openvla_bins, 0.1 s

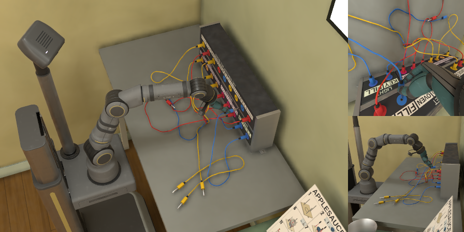R 217 -21 1847, 84 47 28, -24 -14 96, 2, tips 14 29 104, 14 50 106, 5 37 53. Base. Camera 1580, -2 -64 -77

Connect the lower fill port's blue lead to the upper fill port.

128 128 128 128 128 128 0 128 128 128 128 128 128 128 128 128 128 128 128
